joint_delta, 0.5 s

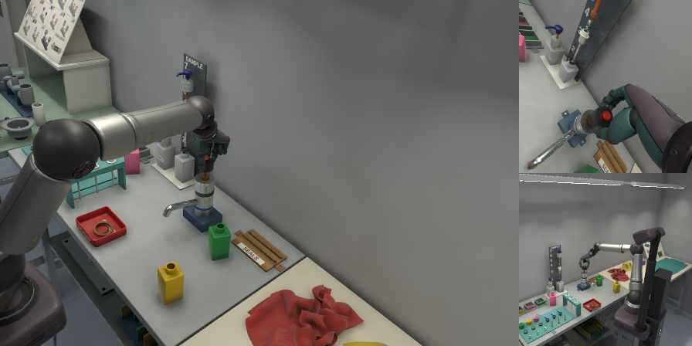R joints 56 32 59 82 -16 46 -18, 614 -85 217, 0 1 -100, 96 28 0, 35, tips 15 20 124, 25 71 126, 6 70 125, -10 43 56, -22 42 51. Torso joints 564. Base. Camera -160 -702 857, 72 41 -55, 56 -82 13

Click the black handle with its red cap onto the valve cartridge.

R498505496505497492499485t501518497i499490498m500493498r500500500l500500500 B500500500
